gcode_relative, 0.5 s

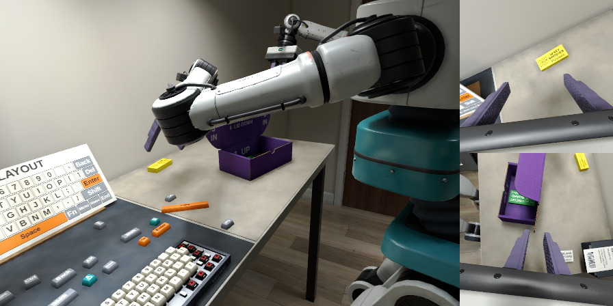R 563 -169 223, -1 45 -89, 100 2 -1, 30. L 637 261 106, 52 23 -82, 8 -97 -23, 110. Base. Camera -109 683 367, 69 -64 -33, -69 -72 -4

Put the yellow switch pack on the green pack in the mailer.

T2 G91 G1 X44.1 Y-40.5 Z-24.6 A-11.8 B-4.3 C19.3 S110.4
